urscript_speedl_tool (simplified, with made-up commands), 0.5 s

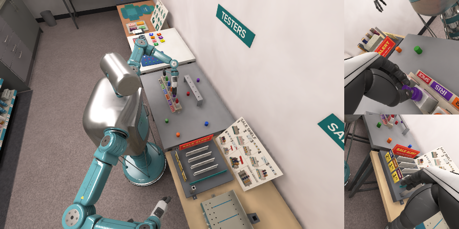R -74 927 54, 0 100 0, 54 0 84, 96, tips 15 -12 123, 24 105 124, 4 106 125. L -2 986 898, 2 100 -6, -8 6 99, 6, tips 15 -37 124, 24 -58 125, 6 -58 125. Base. Camera 1114, -2 83 56, 100 2 0

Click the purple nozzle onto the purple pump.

right: speedl(in_tool([0.000, 0.000, 0.000, 0.00, 0.00, 0.00]), a=5)
right: rq_move(0)
right: set_thumb([0.000, 0.000, 0.000])
right: set_index([0.000, 0.000, 0.000])
right: set_middle([0.000, 0.000, 0.000])
left: speedl(in_tool([0.000, 0.000, 0.013, 0.00, 0.00, 0.00]), a=5)
left: rq_move(255)
left: set_thumb([0.002, -0.005, -0.001])
left: set_index([0.001, 0.003, 0.000])
left: set_middle([0.000, 0.000, 0.000])
set_base([0.000, 0.000, 0.000])
